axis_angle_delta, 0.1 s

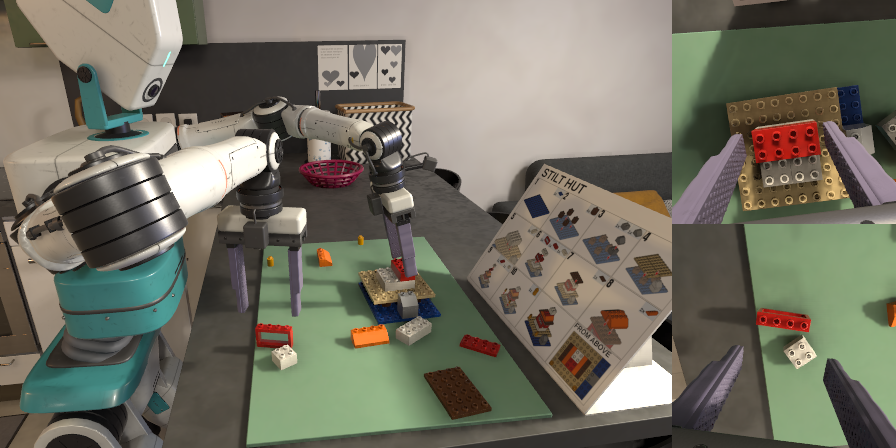R 320 -198 1011, 0 0 -100, 96 -27 0, 79. L 594 -29 989, 21 2 -98, 7 -100 0, 76. Base. Camera 353 -867 1415, 11 92 -37, 99 -13 -2

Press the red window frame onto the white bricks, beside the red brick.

right position: 0.2 1.8 -1.4; rotation: -0.81 0.55 -0.19 0.1
left position: -1.7 2.3 2.6; rotation: -0.08 0.99 -0.08 3.5
base: 0.0 0.0 0.0
